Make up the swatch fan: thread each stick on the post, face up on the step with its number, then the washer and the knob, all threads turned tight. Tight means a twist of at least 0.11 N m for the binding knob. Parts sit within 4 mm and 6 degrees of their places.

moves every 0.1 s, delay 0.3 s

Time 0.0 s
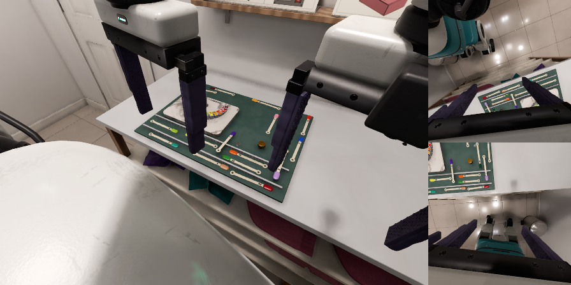C547 R534553278500600500572500431128e591497229 L482554310500600500427500569128e406491309

hold
B500500503
B500500512
B500500524
L499500500 B500500536
B500500547
R499500500 L499500500 B500500556
B500500564
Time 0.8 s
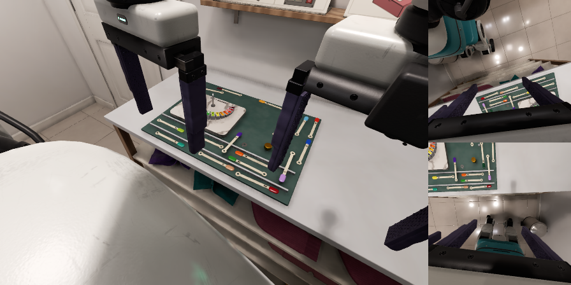C547 R534553278500600500573500431128e590497229 L481554310500600500427500569128e406491309

R499500501 B500500570
B500500574
B500500576
B500500576
B500500574
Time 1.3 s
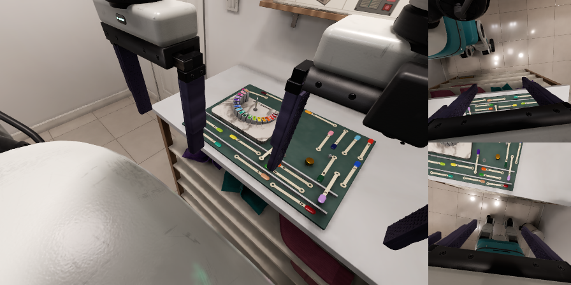C547 R534553278500600500572500431128e590497229 L481554310500600500427500569128e406491309

B500500571
B500500566
B500500558
B500500549
B500500539
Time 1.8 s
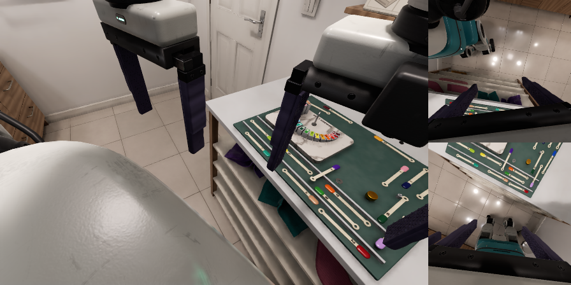C547 R534553278500600500572500431128e591497227 L481554310500600500427500569128e408491311

R501500499 B500500528
B500500515
L501500500 B502500505
B512500500
B527500499
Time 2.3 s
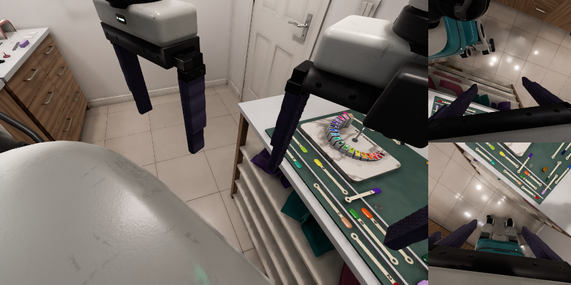C547 R534553278500600500573500431128e591497229 L481554310500600500427500569128e406491309

B541500499
B551500499
B556500500
B555500500
B550500499
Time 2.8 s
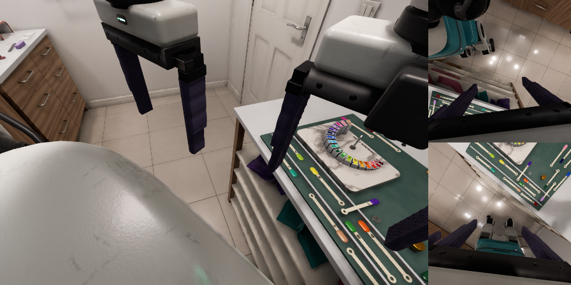C547 R534553278500600500572500431128e590497229 L481554310500600500427500569128e406491309

B539500499
B525500500
B510500500
B501500495
B498500486
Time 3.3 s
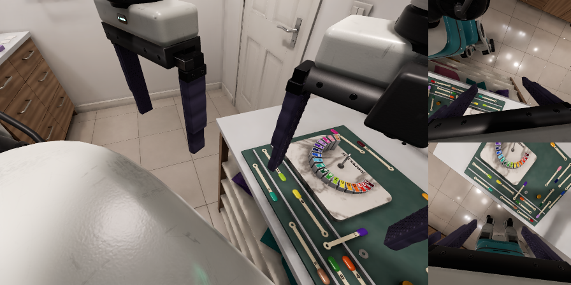C547 R534554278500600500572500431128e590497228 L481554310500600500427500569128e406491309

B499500475
B500500465
R502500500 L502500500 B500500456
B500500448
B501500440
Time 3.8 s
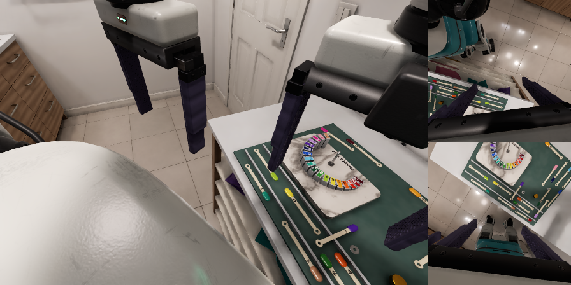C547 R534553278500600500572500431128e590497229 L481554310500600500427500569128e406491309

B501500434
B500500429
R500500499 B500500425
B500500422
B500500421
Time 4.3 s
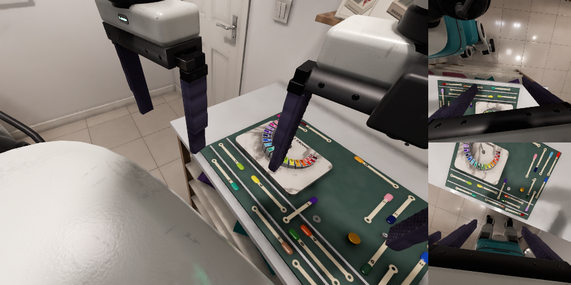C547 R535553278500600500572500431128e591497228 L482554310500600500427500569128e407491309

B500500421
L500500500 B500500422
B500500425
B500500429
B500500434
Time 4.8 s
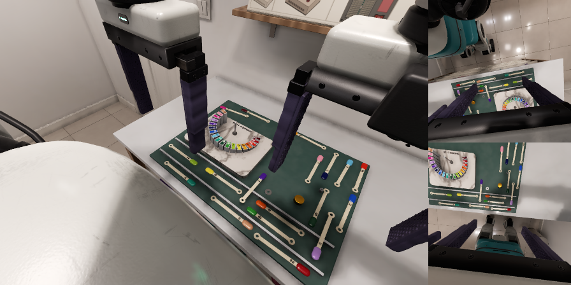C547 R535553278500600500572500431128e591497229 L482554310500600500427500569128e407491309

B500500440
B500500448
B500500457
B500500466
R499500501 L499500500 B500500476
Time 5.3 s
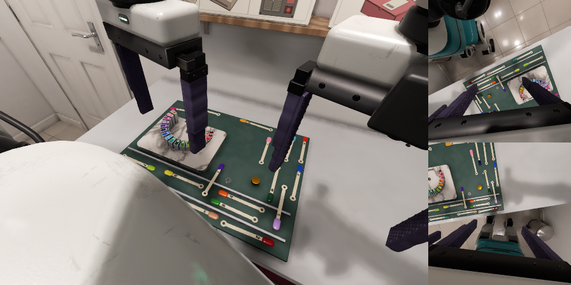C547 R535553278500600500573500431128e591497229 L482554310500600500427500569128e407491309

B500500486
hold
hold
B500500500
hold
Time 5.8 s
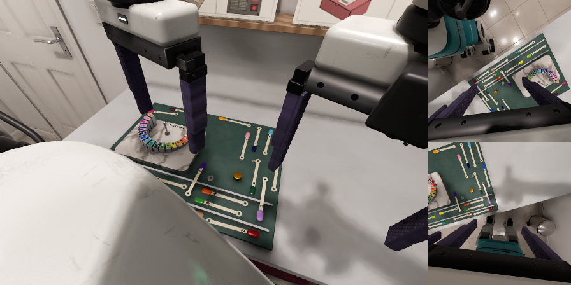C547 R535553278500600500572500431128e591497229 L482554310500600500427500569128e407491309

L500500502500498500500
L499499505500495499500
L498498508500493497500
L498498511500491496500e491507497
L497499514500488496500e491507496
L496499517500485496500e490510497
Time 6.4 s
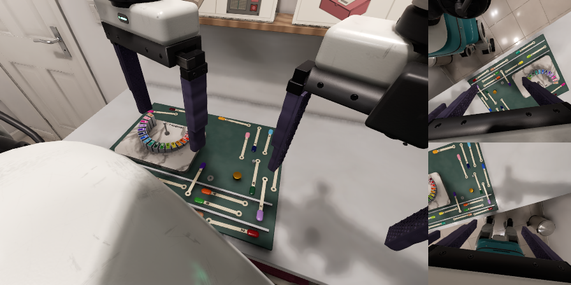C547 R534553278500600500573500431128e591497229 L481554311501600500424501565128e405493310

L495499519499483495500e488513497
L494499521498481495500e487515498
L492501522498480495500e487518499
L492504523497479494500e487520499
L492505524496478494500e488521500
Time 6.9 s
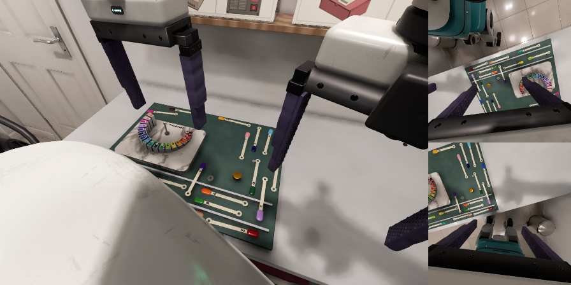C547 R535553278500600500573500431128e591497229 L479553320510599500410509542128e399499308

L491508524495477495500e490523502
L491511524494477495500e491525503
L493513524494477496500e493525505
L495516523493477497500e496526508
L496519522492478498500e498526509
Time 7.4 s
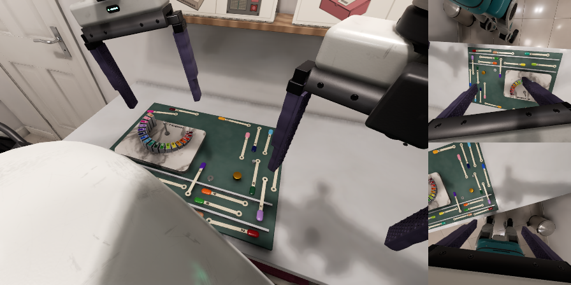C547 R535553278500600500573500431128e591497229 L475556333521598498402521501128e392512309

L498521521492478499500e501524510
L500522519492479500500e503526512
L503523518492481501500e507524515
L505523517493482502500e509519515
L506524516494483504500e510515515
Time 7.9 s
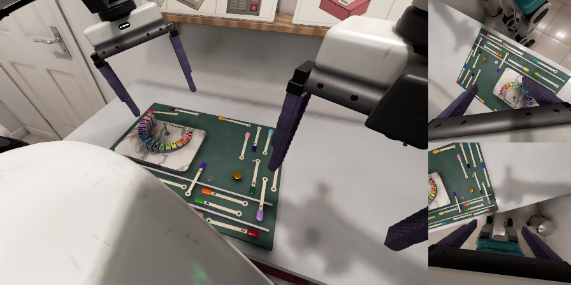C547 R535553278500600500573500431128e591497229 L473567346529596494415522453128e392526314

L506522515494484505500e513513516
L507521514495484506500
L506520513497485506500
L506517513498487507500e514505513
Re500497501 L505515513499488508500e515501513
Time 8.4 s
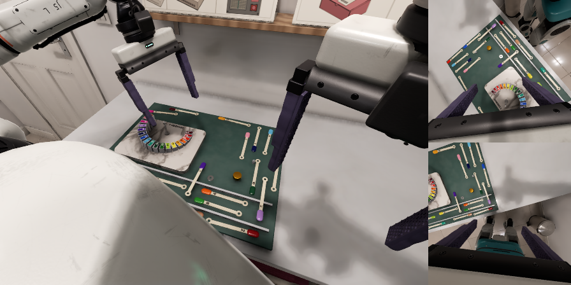C547 R535553278500600500572500431128e591497229 L476578354525596490431511428128e399534323

Re499499500 L504513514500488508500e514498511
L503510515502488507500e514498510
Re500500498 L501508514502489508500e512496509
L499507512502491507500e511495507
L499504511503492506500e510495506
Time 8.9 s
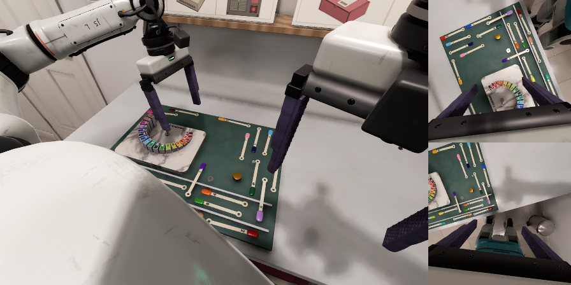C547 R535554278500600500573500431128e590497229 L478587361514599492450500414128e406536329

L498504509503493505500e509495505
L499502508502494504500e507495504
L499501507502495503500
L499501505502497503500
L499501502501498502500
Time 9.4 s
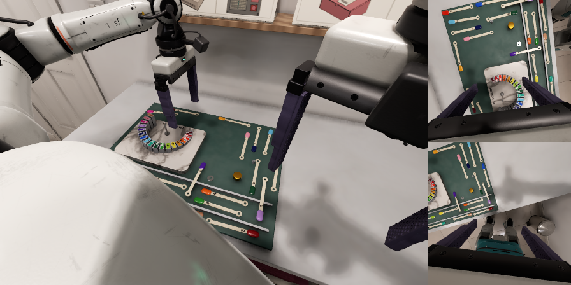C547 R535553278500600500572500431128e590496228 L478590368503600498465499406128e411533333

L499500501
hold
hold
hold
R504500497 L500504504500500500460
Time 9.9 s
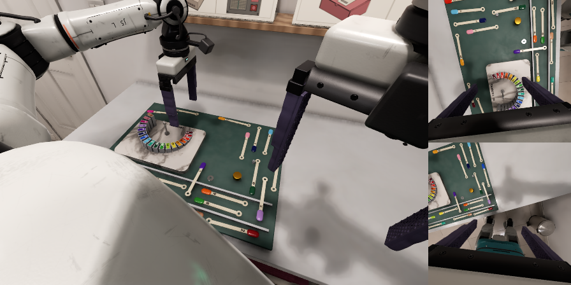C547 R535553278500600500573500431128e590496229 L478590370500600500469500405128e413532334

R511500492 L499509512500500500460
R524500483 L498519528500501500460
R535500475 L498529545
R541500470 L497534556
R542500469 L496535562501500500460e535504515
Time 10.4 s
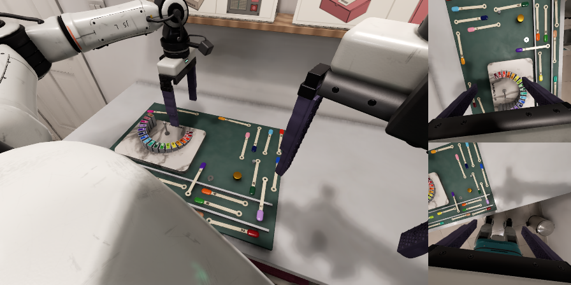C547 R540553274500600500573500431128e595497224 L477594376500600499469499405128e415533335

R540500470 L495533558502500500460e539505515
R538500471 L496530550502500500460
R536500473 L497525539502500500466
R532500477 L499517525503500499500
R524500483 L500509513
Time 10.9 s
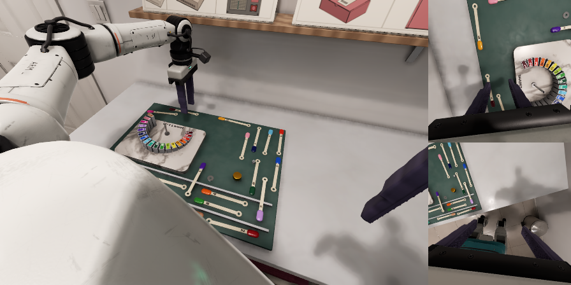C547 R562554258500600501573501431128e609504202 L475612405500600498469499405033e435536343

R512499491 L500504505
R504499497 L500502502
L500502501
hold
hold
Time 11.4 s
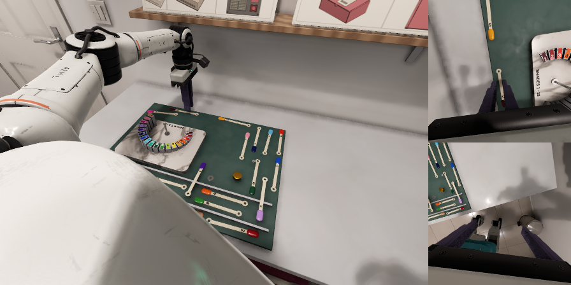C547 R572554250500600500573501431128e613509191 L475617412501600501468501405018e442539344

hold
hold
L500505499
L500511497499499501500
L500513497
L500512499
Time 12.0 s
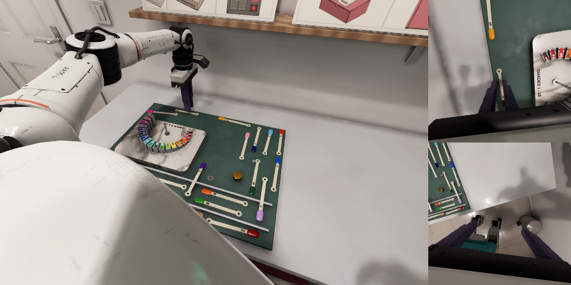C547 R572553250500600500572500431128e613509191 L475618412501600501469501405018e442540344

L500508500
L500505500
hold
hold
hold
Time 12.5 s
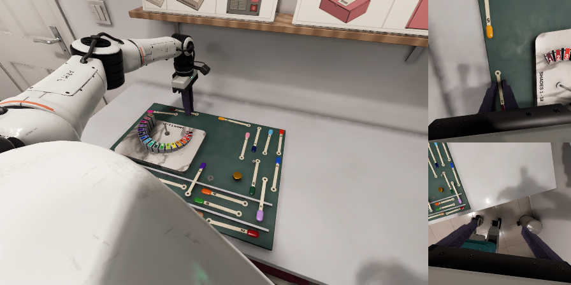C547 R572553250500600500572500431128e613509191 L475624411500600500469500405018e443542344

L500502500500500500482
hold
hold
hold
hold
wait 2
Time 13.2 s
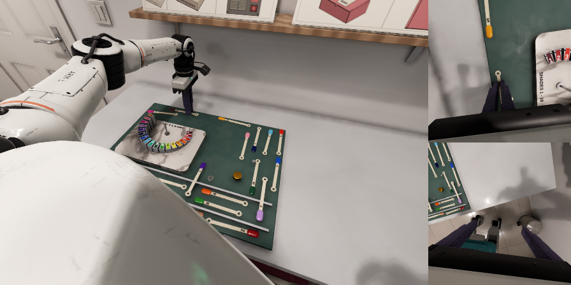C546 R572554250500600500572500431128e613509191 L475624411500600500470500405008e443542345

hold
L500497501
L500490501
L500475500502499499500
L499462498502495499500
L498458494500484499500
L498463490498472500500
L497476486498460501500
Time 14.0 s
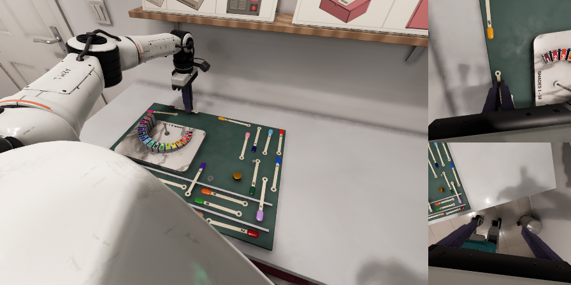C547 R572553250500600500572500431128e613509191 L474616411501600502471502404008e438538344

L496489483498452500500
L495497481499447499500
L495500480499446500500e479497492
Re499497498 L496501481499445500500e481497493
R500500500 L496500481500445500500
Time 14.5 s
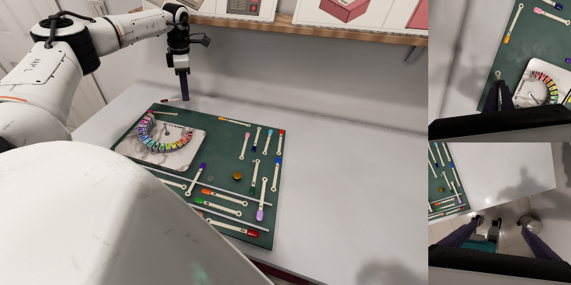C547 R572553250500600500572500431128e613509191 L473602404500600501537500407008e429534341

L495500481500445500500
L495500481499445500500
L496500481499445500500
L496500480500446500500
L495500480500446500500
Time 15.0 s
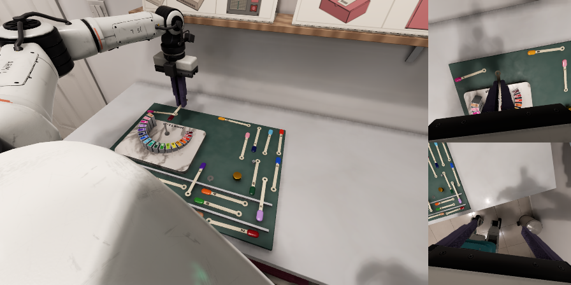C547 R572553250500600500572500431128e613508191 L470602393500600500600500495008e419533337

L495500481499445500500
L496501481499445500500
L496501481499447500500
L496500483500452500500
L496499486500460500500
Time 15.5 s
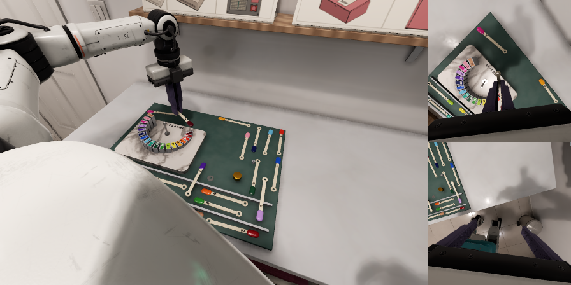C547 R572554250500600500572500431128e613508191 L468602383500600500564500577008e411535333

L498500491499474500500
L500501496499487500500
L500501499500495500500
L500502500
hold
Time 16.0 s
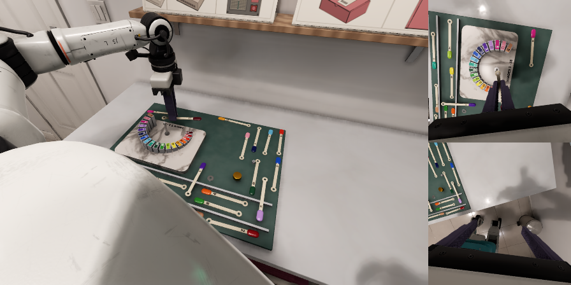C547 R572554250500600500572500431128e613508191 L466602376500600500499500600008e407536330

hold
hold
L499501499
L498501499
hold
L500502500
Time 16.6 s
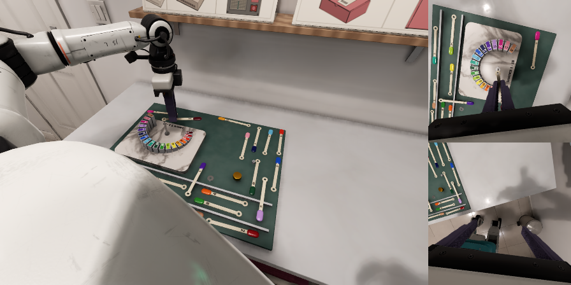C547 R572554250500600500572500431128e613508191 L466603376500600500497500600008e407536330

L500504500
L500505500
L500504500
L500503500
L500502500
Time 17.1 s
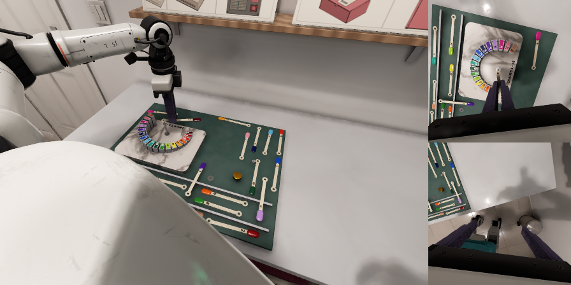C547 R572554250500600500572500431128e613508191 L466604376500600500497500600008e407536330

hold
hold
hold
L500502500
L500506500
L500514500
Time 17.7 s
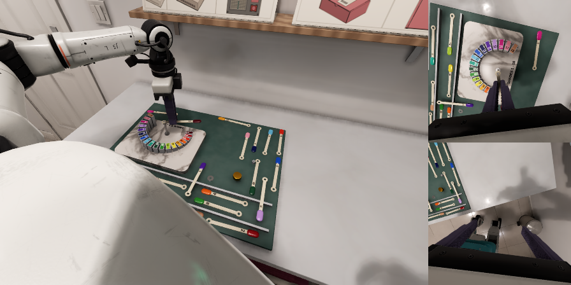C547 R572554250500600500572500431128e613508191 L466606376500600500497500600008e407536330

L500520500
L500522500
L500522500
L500516500
L500508500500500500510
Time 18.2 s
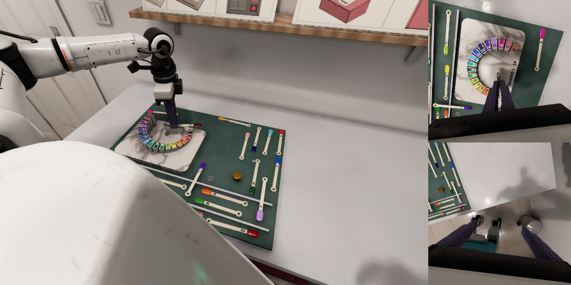C547 R572554250500600500572500431128e613508191 L466612375500600500497500600008e407537330

L500503500500500500506
hold
hold
hold
hold
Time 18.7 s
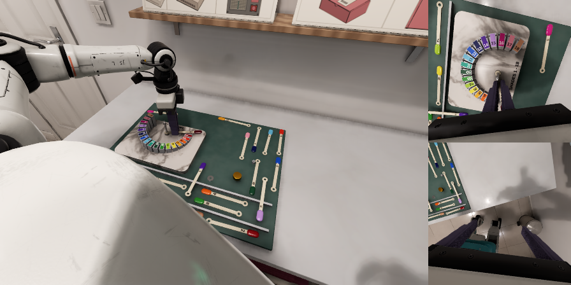C547 R572554250500600500572500431128e613508191 L466618376500600500497500600008e408538330

hold
hold
L500496500
L500491500
L500481500
L500472500
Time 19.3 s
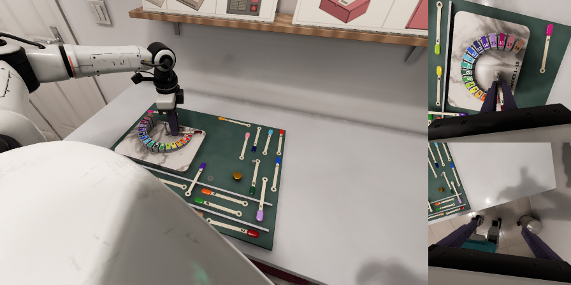C547 R572554250500600500572500431128e613508191 L466618376500600500497500600014e407538330

L500468500
L500469500
L500478500
L500488500
hold
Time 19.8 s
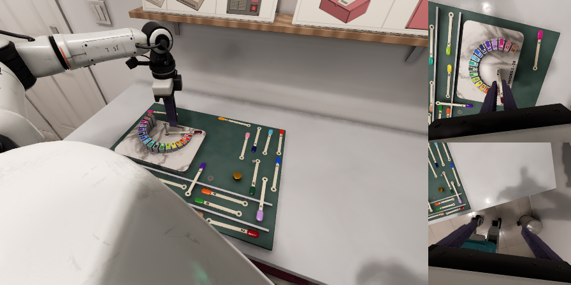C547 R572554250500600500572500431128e613508191 L466603376500600500497500600014e406536330

L500499500
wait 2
B500500505
B500500518
B500500533
R499500501 L498501500 B500500538
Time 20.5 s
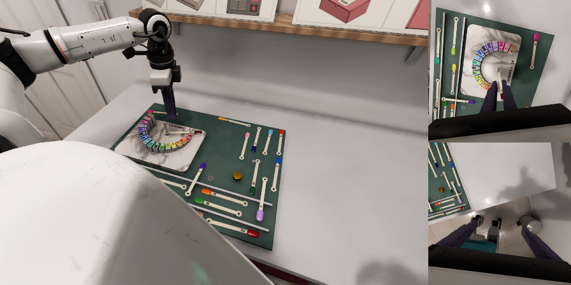C547 R572554250500600500572500431128e613508191 L466600376500600500497500600014e406536329

B500500530
B500500514
L502499500
R501500499
hold
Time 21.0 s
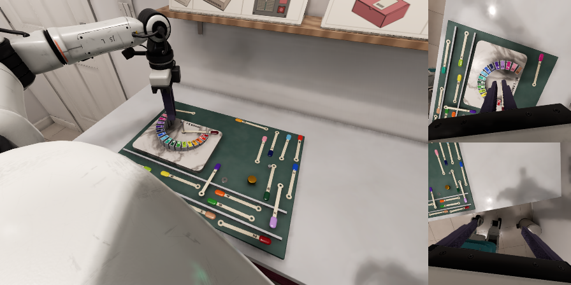C547 R572553250500600500573500431128e613508191 L465600375500600500497500600014e406536329

hold
hold
hold
B500500502
B500500512
B500500527
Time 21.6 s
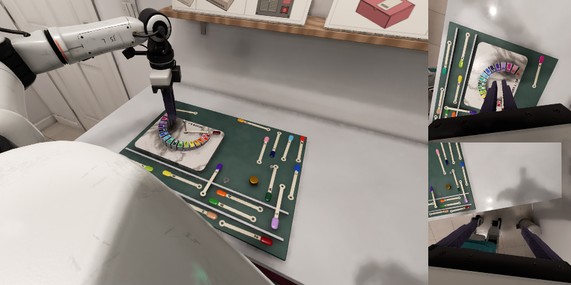C547 R572554250500600500572500431128e613508191 L466600376500600500497500600014e407536330

R499500501 L498500500 B500500537
B500500535
L500500500 B500500520
R501500499 L502500500
hold
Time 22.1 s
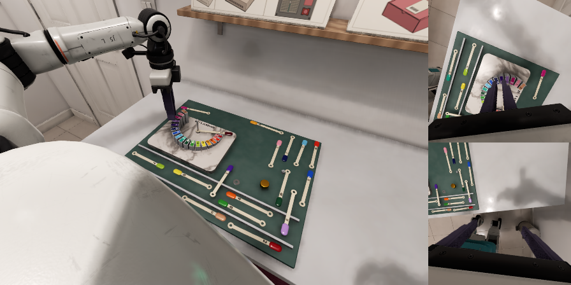C547 R572553250500600500573500431128e613508191 L465600375500600500497500600014e407536329

hold
hold
hold
B500500493
B500500478
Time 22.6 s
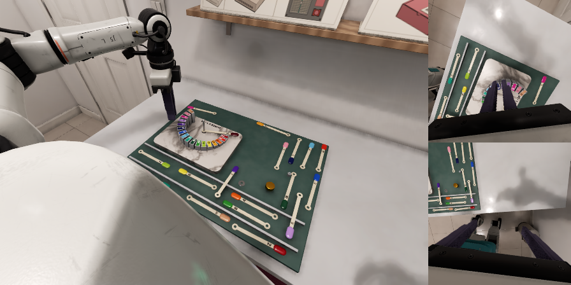C547 R572553250500600500572500431128e613508191 L466600376500600500497500600014e407536330

L501500500 B500500465
R501500499 L502499500 B500500463
B500500473
hold
R499500501 L498501500
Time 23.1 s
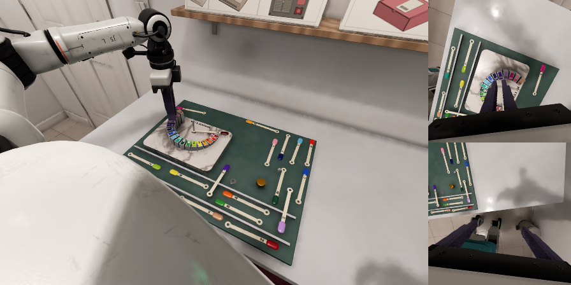C547 R572554250500600500572500431128e613508192 L466600376499600500497500600014e405536329

hold
hold
hold
B500500497
B500500485
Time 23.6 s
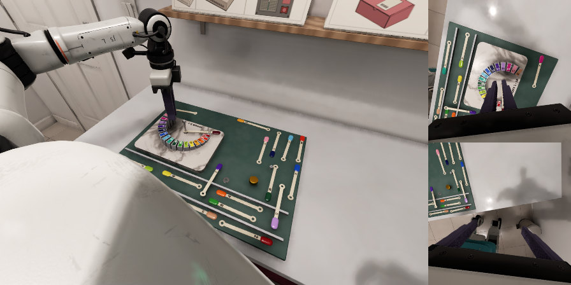C547 R572553250500600500572500431128e613508191 L466600376500600500497500600014e407536330

B500500472
R501500499 B500500467
L501500500 B500500476
hold
R499500501
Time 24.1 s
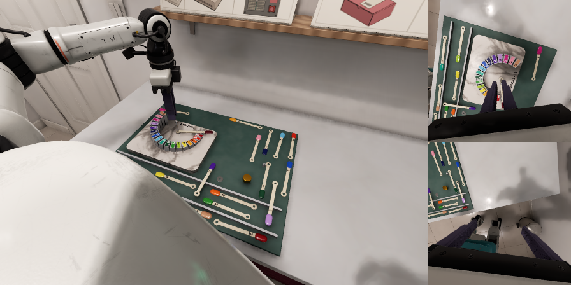C547 R572554250500600500572500431128e613508191 L466600376500600500497500600014e407536330

R499500501 L499500500
hold
hold
hold
hold
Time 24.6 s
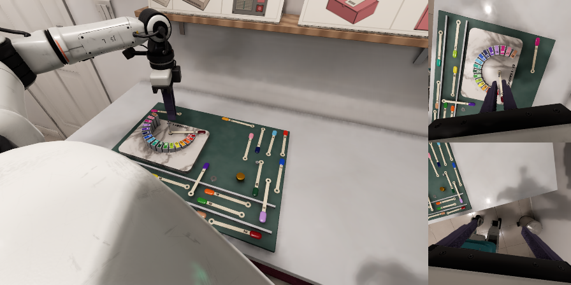C547 R572554250500600500572500431128e613508191 L466600376500600500497500600014e407536330

L501500498500504500500
L502500495500511500500
L505500489500525500500
L508500484500539500500
L510500480500548500500
L511500478499552500500
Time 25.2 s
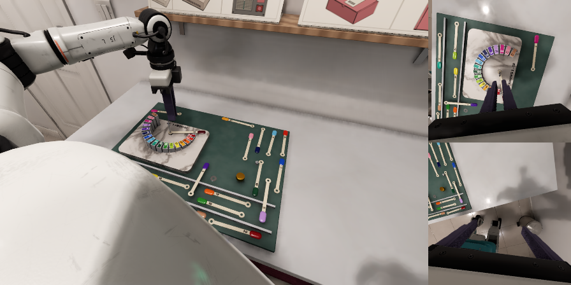C547 R572553250500600500572500431128e613508191 L466600374500600500509500600014e406536329

L511500477499554500500
L512500477500554500500
L511500477500554500500
L511500477499554500500
L511500477499554500500
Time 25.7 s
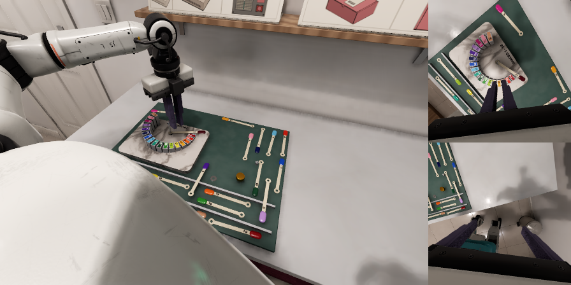C547 R572553250500600500572500431128e613508191 L472600363499600500586500551014e405536329

L512500477499555500500
L511500477499555500500
Re500500500 L511500477499554500500e504497503
L511500478500554500500
L512500478500554499500
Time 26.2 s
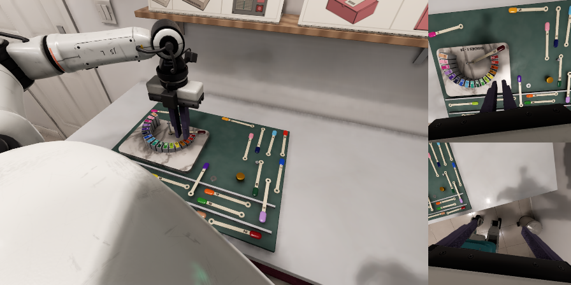C547 R572553250500600500572500431128e613508191 L478600350499600500588501452014e407537330

L511501477499554500500
L511500477499554500500
L511500477499554500500
L511500477499554500500e511498506
L511500477500554500500e512497506
